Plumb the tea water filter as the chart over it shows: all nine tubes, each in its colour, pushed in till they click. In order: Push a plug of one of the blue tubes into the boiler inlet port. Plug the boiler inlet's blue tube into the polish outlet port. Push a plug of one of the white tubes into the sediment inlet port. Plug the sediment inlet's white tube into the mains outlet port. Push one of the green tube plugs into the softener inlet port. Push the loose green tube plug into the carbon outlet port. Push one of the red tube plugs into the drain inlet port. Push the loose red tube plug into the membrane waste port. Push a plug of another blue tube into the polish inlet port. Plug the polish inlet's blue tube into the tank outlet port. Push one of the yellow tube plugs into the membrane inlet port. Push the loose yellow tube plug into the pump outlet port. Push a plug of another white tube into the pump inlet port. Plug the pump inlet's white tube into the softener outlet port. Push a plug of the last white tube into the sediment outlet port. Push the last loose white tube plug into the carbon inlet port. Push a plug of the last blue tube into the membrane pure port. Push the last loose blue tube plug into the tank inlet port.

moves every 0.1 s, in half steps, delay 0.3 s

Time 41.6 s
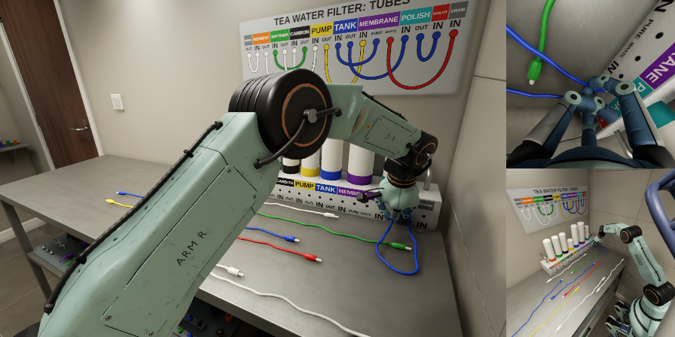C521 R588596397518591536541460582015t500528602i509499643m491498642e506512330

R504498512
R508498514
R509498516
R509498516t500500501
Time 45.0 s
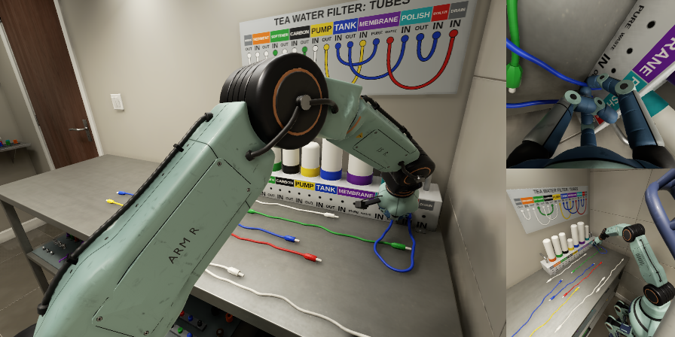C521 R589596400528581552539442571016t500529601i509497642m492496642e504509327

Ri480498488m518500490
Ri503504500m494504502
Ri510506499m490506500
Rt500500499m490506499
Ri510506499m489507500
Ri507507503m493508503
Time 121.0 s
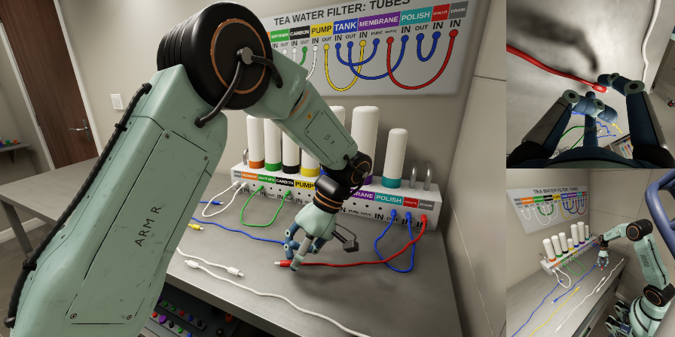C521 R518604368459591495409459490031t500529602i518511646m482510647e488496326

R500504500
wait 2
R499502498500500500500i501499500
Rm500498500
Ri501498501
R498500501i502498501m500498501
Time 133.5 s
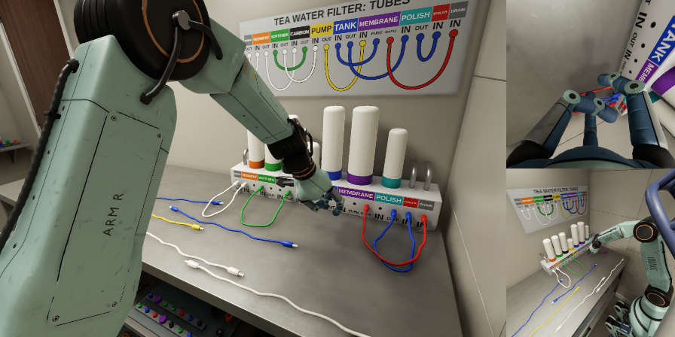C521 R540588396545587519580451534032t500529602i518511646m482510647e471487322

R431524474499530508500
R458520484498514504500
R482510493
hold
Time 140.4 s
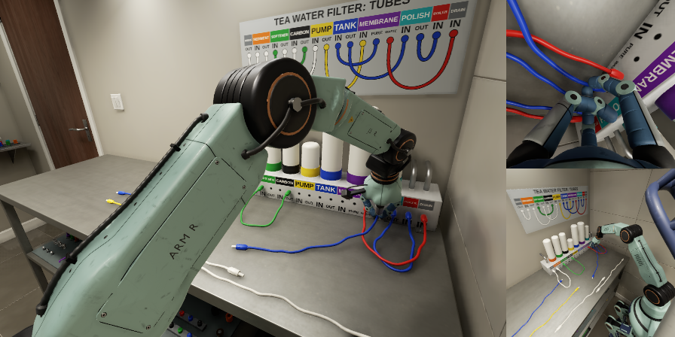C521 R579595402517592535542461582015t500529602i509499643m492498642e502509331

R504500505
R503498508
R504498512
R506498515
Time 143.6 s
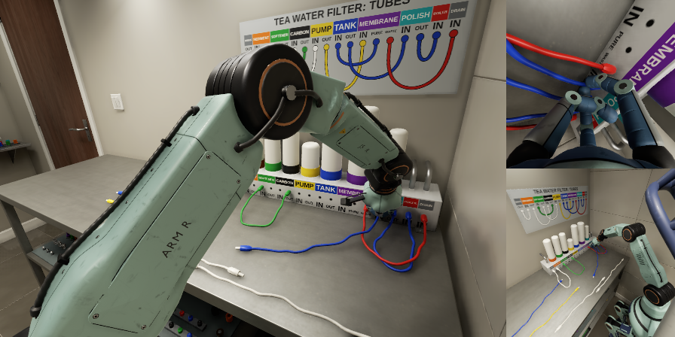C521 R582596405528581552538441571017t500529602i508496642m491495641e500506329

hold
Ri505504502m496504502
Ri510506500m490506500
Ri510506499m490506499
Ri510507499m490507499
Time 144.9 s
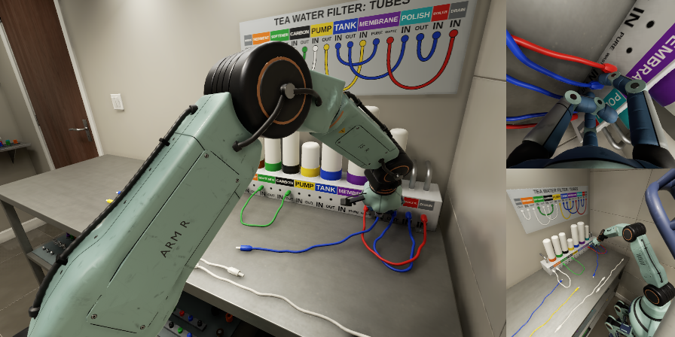C521 R581595404528581552539441571033t500529602i519511647m481510647e500505328

R497498500
R476480495500492500500
R452462488497482500500
R426464480496460501500
R408478476492438503500
R403490477492424503500
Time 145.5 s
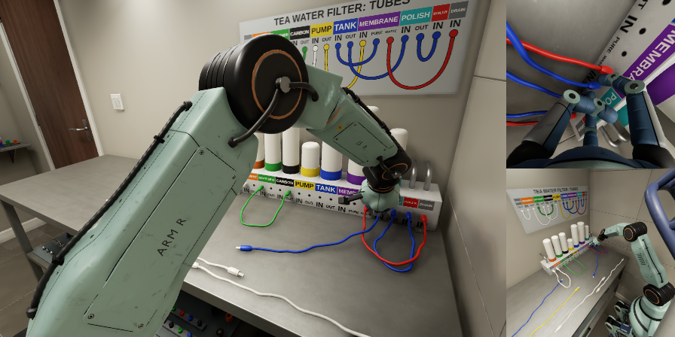C521 R578592404526581553535441573032t500529602i518511646m482511647e498504328

R400496479491420502500
R401498481493420500500
R401500481492420499500
R401500484492418499500
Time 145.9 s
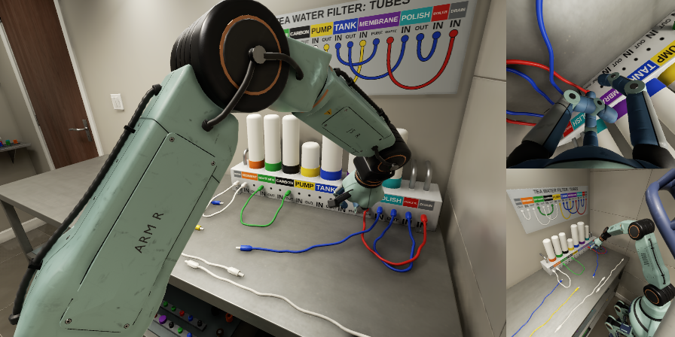C521 R558588399500583555499445583032t500529602i518511646m482511647e492497323

R399500485492418499500
R398500486492420496500
R398500486494420495500
R398500486494420495500
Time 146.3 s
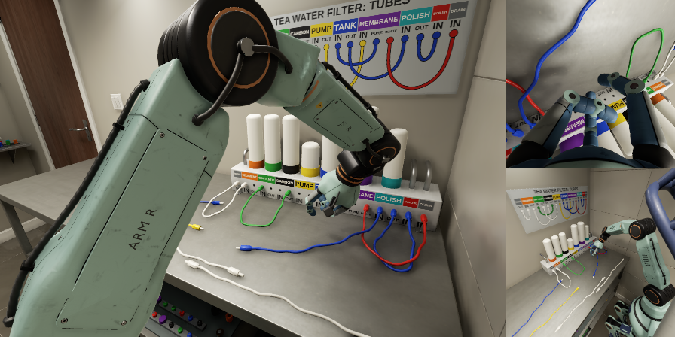C521 R536588394473587542450450571032t500529602i518511646m482511647e489495323

R397500489495422494500
R394504488496424495500
R395510485496432495500
R411518486498452497500
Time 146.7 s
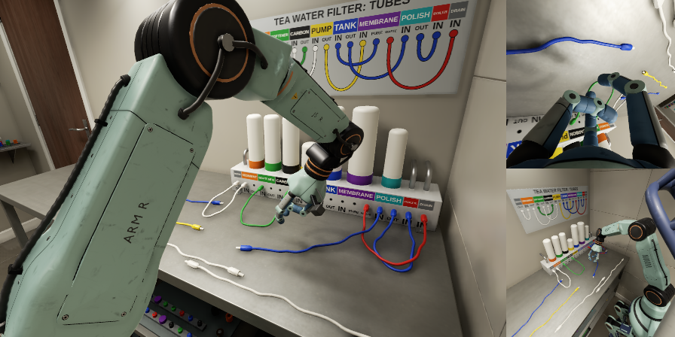C521 R513588390459590517416456532032t500529602i518511646m482511647e483493325

R437522489499476498500
R466516495500490500500
R489506498
hold
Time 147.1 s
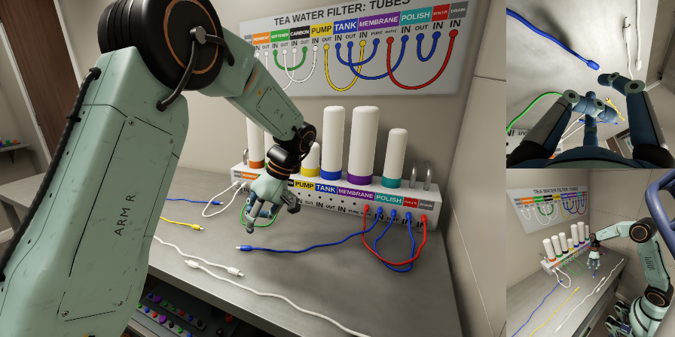C521 R492591387460591498409459495032t500529602i518511646m482511647e475490326

hold
hold
R511518492500506500500
R521538485500512500500
R519544486500510500500
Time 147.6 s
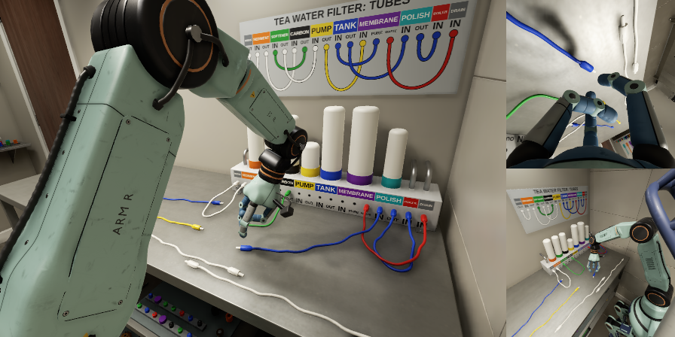C521 R489592386460591497409459493032t500529602i518511646m482511647e474490326

R512542489500506500500
R505532496
R502522499500502500500
R500512500
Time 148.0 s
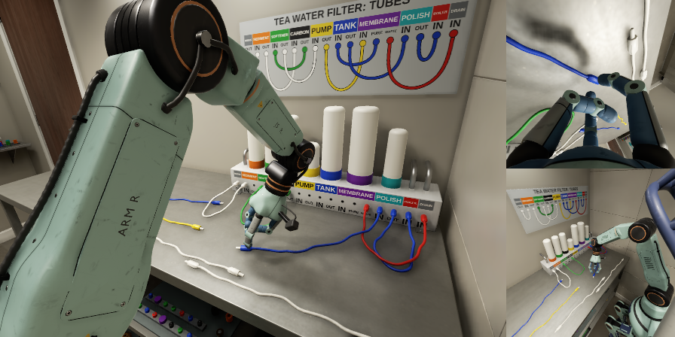C521 R493600384459591499409459498032t500529602i518511646m482511647e476491327

hold
R500500500
R500500500
hold
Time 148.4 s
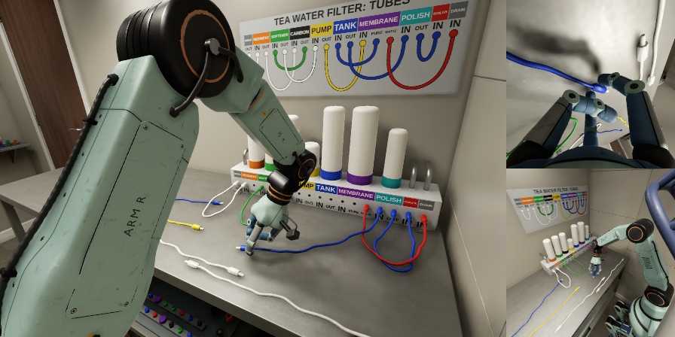C521 R493604383459591500409459500032t500529602i518511646m482511647e478493329

hold
Ri492495500m508495499
Ri483490493m518490492
Ri482490492m518489491
Ri481490489m518489489
Ri480492486m520492486
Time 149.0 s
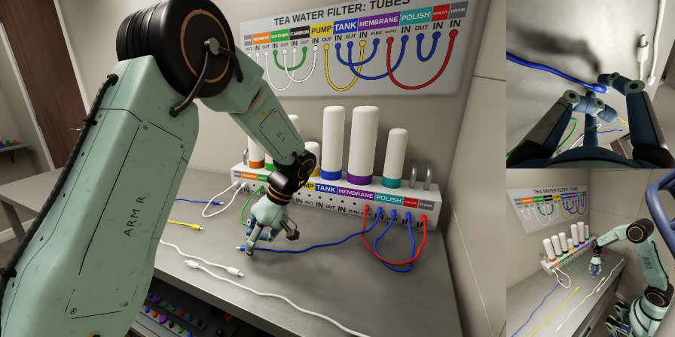C521 R493604383459591500409459500030t500529602i517510647m483510647e478493329

Ri479495486m521495486
Ri480497487m520497487
Ri481499488m519498488
hold
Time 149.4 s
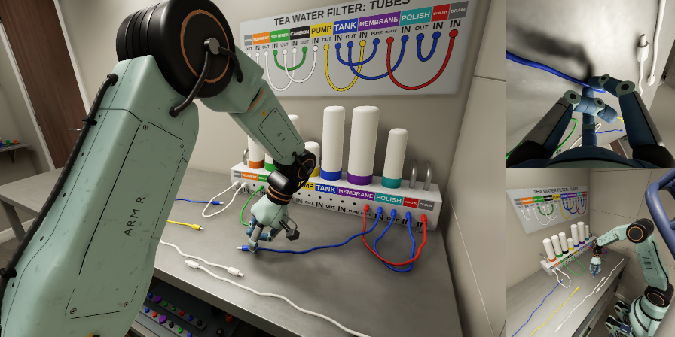C521 R493604383459591500409459500015t500529602i509499643m491499643e478493329

Ri481499489m519499489
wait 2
R500496500
R501490502
R508476504500502500500
R519462509500506500500
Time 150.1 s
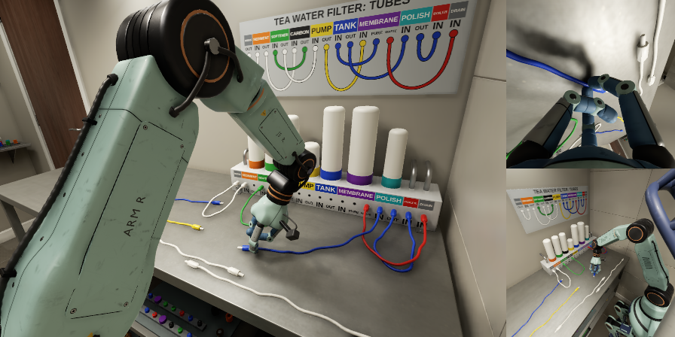C521 R493604383459591500409459500015t500529602i509499643m492499642e478493329

R533452515500520500500
R547450520500538500500
R553462521500552500500
R555476521500560500500
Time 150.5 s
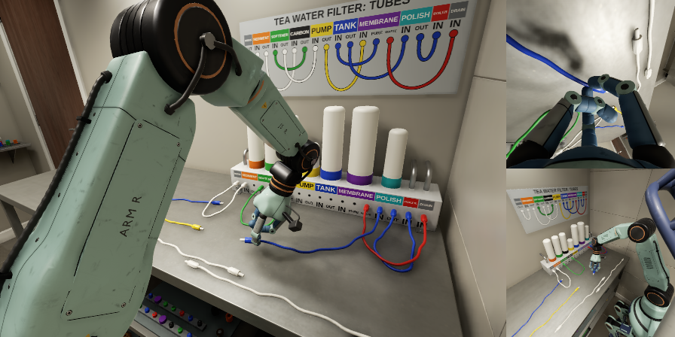C521 R496597385459591502409459503015t500529602i509499643m492499642e477492327

R551490519500562500500
R547498520500562500500
R546500518499562498500
R546500518500562497500
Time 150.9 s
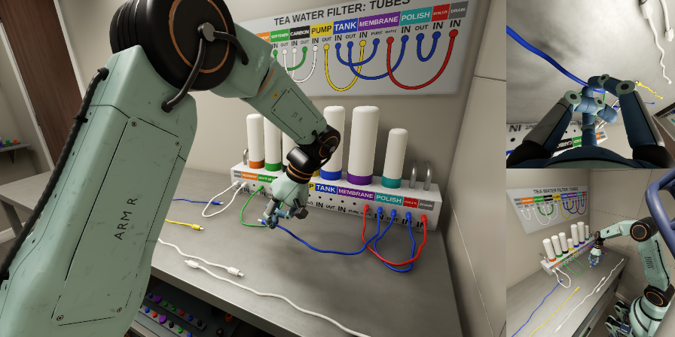C521 R508590390463591517417459539015t500529602i509499643m492499642e479491324

R544500520502562499500
R544500520500564500500
R545500521499564498500
R544500522499562498500
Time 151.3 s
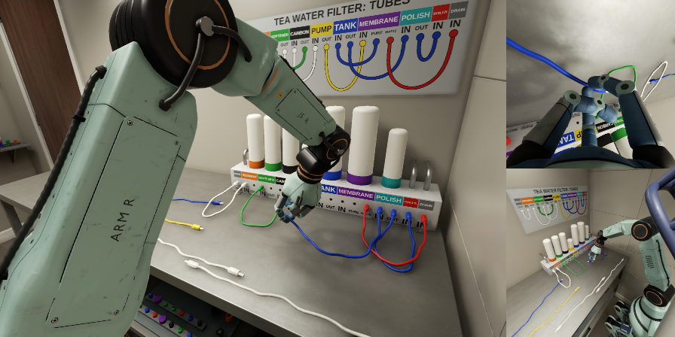C521 R518590395475592532444460572015t500529602i509499643m492499642e479490322

R543498525500562500500
R545500527500564500500
R548504534499564498500
R551506542500560500500
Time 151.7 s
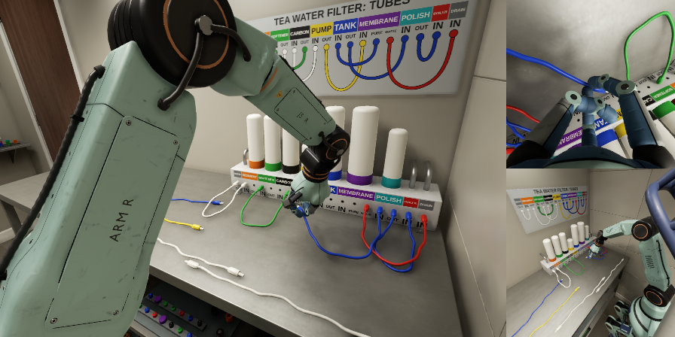C521 R528590400492592539484461590015t500529602i509499643m492499642e479490322

R551510549502550499500
R546516553502538499500
R534514547500522500500
R522510533
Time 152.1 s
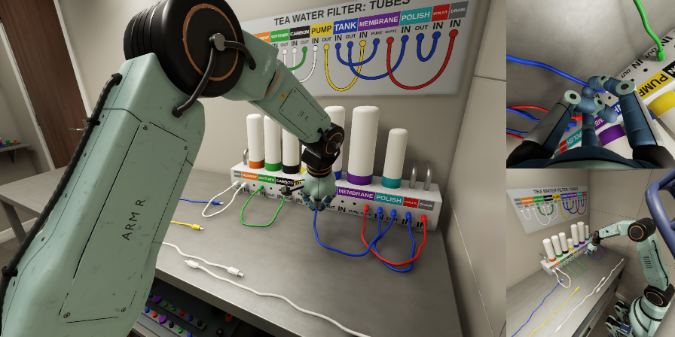C521 R540591408510592538525461589015t500529602i509499643m492499642e481493326

R512506516502502499500
R504504505
hold
R500500500
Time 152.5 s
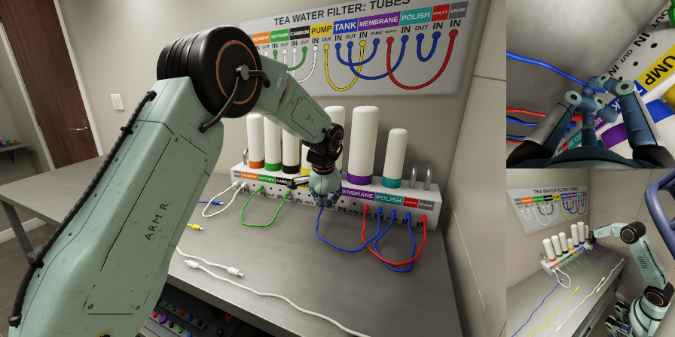C521 R547594417515592536537461584015t500529602i509499643m492499642e486500334

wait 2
R504502502499500498500
R509506506
R510506507
R509506506498502501500
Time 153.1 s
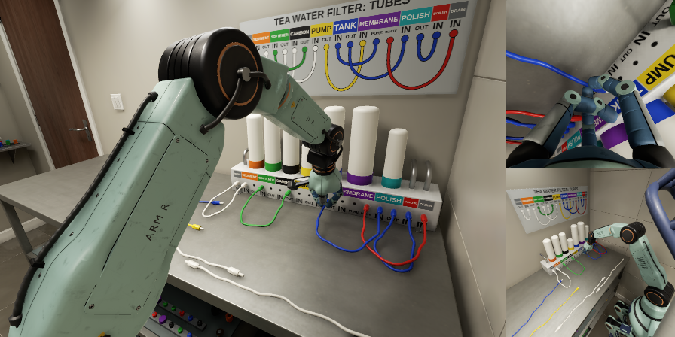C521 R547594417516592536537460584015t500529602i509499643m492499642e486500334

R505504504
R504504502500500500500
R504502502
R504502502
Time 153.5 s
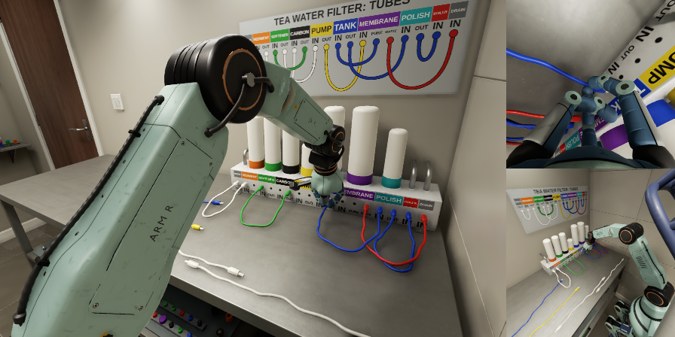C521 R549595418516592535538461584015t500529602i509499643m492499642e487502336

R504500505
R503498508
R503498510
R507498512
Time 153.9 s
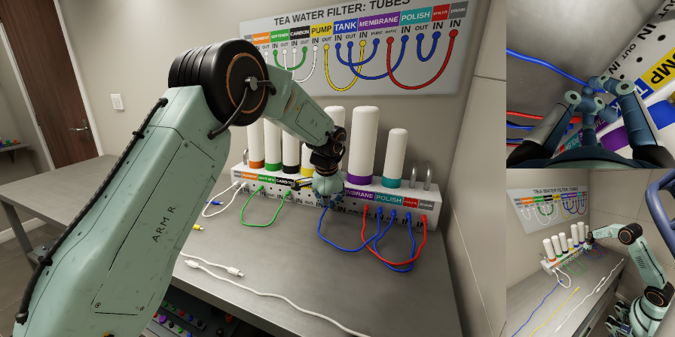C521 R549596419516592535538461584015t500529602i509499643m492499642e488503336

R509498516
R509500516
R505500514
R504500509
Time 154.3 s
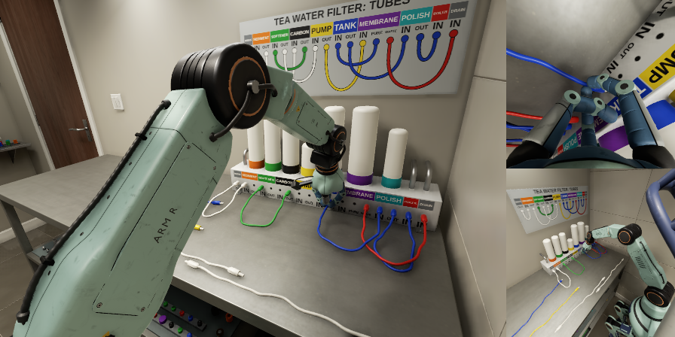C521 R550596420516592535538462584016t500529602i509496642m492496641e488504337

hold
hold
R507500512509502496500
R507502517516504491500i481504491
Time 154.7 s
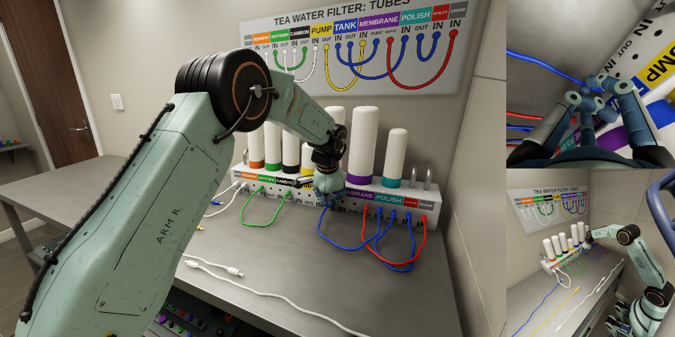C521 R551595421516592535538462584017t500529602i509494641m492494641e489505338

R510500520520506490500i481506492m518506492
R511498524520506490500
R513498528520506490500
R516498528517504490500
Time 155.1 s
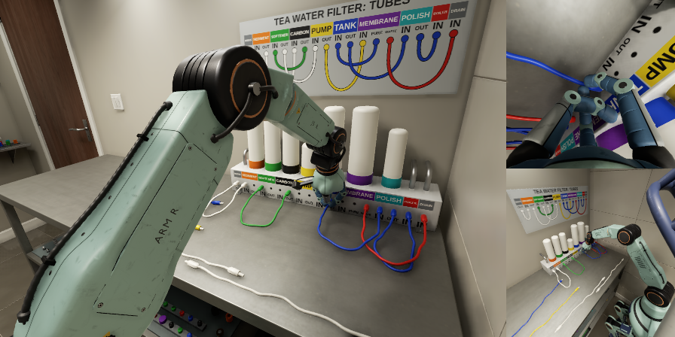C521 R551596422519590539538457582020t500529602i509492640m492491640e488504337

R517498527514504492500
R519498529511502492500
R517498530508502494500
R517498530
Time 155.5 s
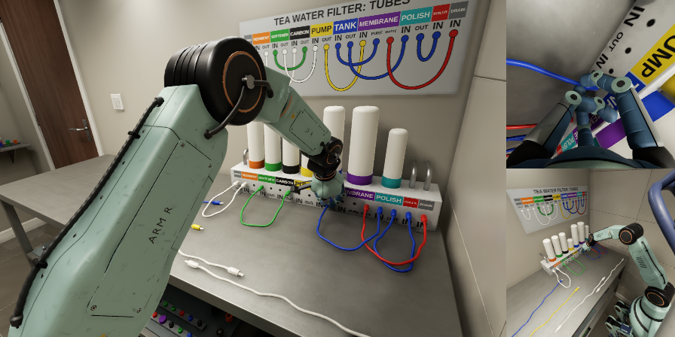C521 R552596424525584549538445574027t500529602i509485637m491485636e487502336

hold
hold
hold
R508502514503500498500
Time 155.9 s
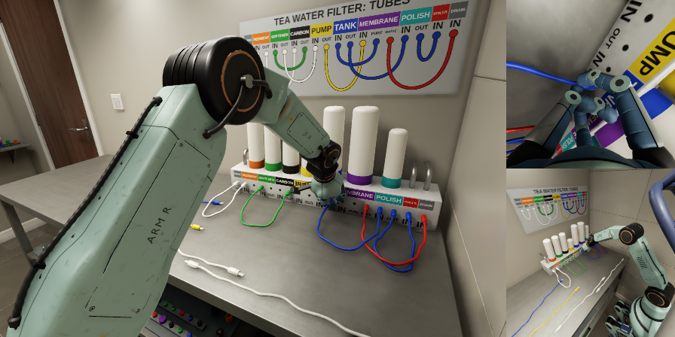C521 R553595426528581552538441572030t500529602i509483635m491482635e487502336

R502502503
R499502496502500499500
R496502491
R494500489
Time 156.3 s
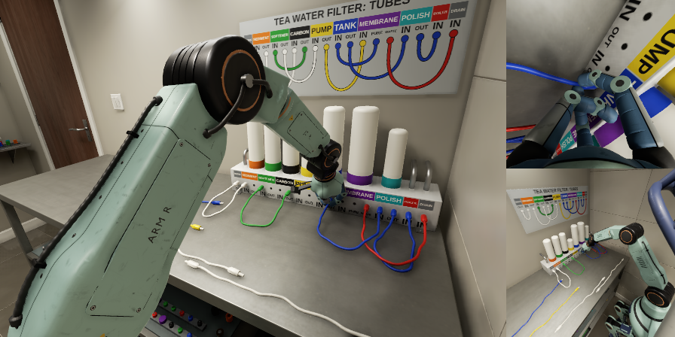C521 R553595425527581552538442572028t500529602i509484636m491484636e487502336

R496500491
R498498494500500500500
R499498496i480503490m519502490
Ri480501489
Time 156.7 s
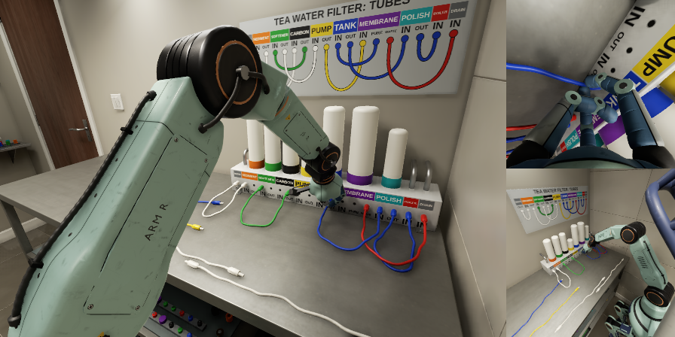C521 R551596422527581552538441572017t500529602i509495641m492495641e486500334

R499498498i479500488m520500488
hold
Rm520499488
Ri502503500m496504501
Ri510506499m490506500
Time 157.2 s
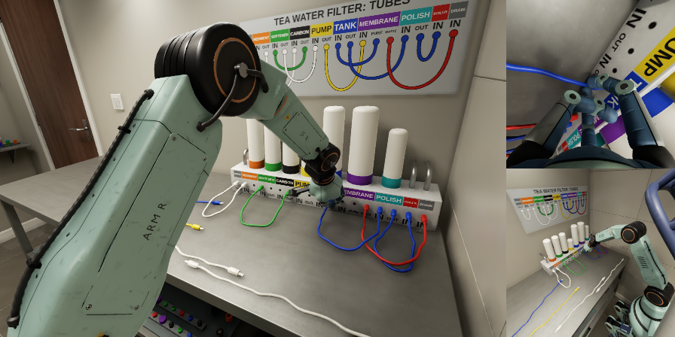C521 R551596422527581552538442572015t500529602i509497642m492498642e485499333

Rm490506499
Ri510506498m489506499
Ri507507503m492507503
Ri502506505m497506505
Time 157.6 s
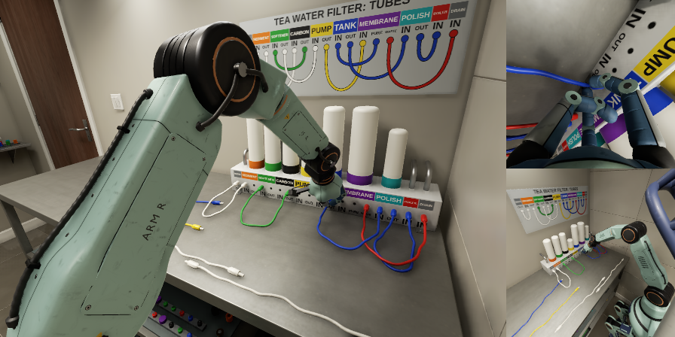C521 R551595421527581552538442572021t500529602i513501641m487501642e485499333

Ri499505505m501505505
Rm503502503
Ri498501501m503501501
hold
